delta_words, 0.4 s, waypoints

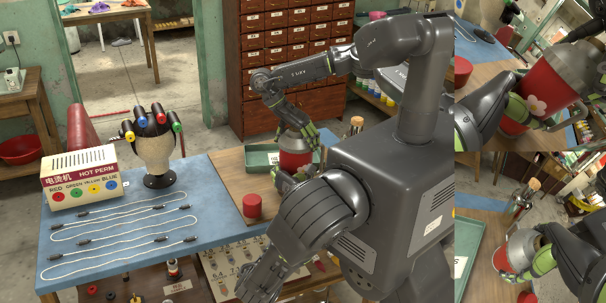R 179 657 1104, -1 100 1, 94 1 -35, 96, tips 13 -12 122, 22 110 122, 4 109 124, -12 105 122, -28 103 103. L 180 761 1101, 43 21 88, 90 2 -44, 96, tips 19 12 123, 23 -110 123, 5 -102 126, -12 -102 122, -28 -104 102. Base. Camera 859, -3 53 85, 100 5 0

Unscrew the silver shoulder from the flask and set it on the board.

R right 2 down 1 near 2 tipnear 1 ccw 49 tipright 1 close 5t498546500i498471506m500481501r501491502l500500500 L left 1 down 2 tipnear 1 close 9t501447501i498533506m498517501r501508501l500500500 B500500500
